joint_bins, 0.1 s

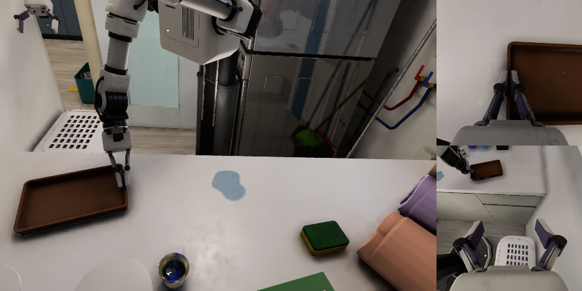R joints 156 41 120 45 -21 64, 546 -273 1182, 48 64 -60, 79 -62 -2, 96. L joints 115 -8 95 -87 -33 -28, 629 314 946, 32 56 -77, 88 -47 3, 3. Torso joints 759. Camera 857 804 1475, -62 -49 -62, -66 75 8

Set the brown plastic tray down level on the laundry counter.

128 128 128 128 128 128 255 128 128 128 128 128 128 0 128
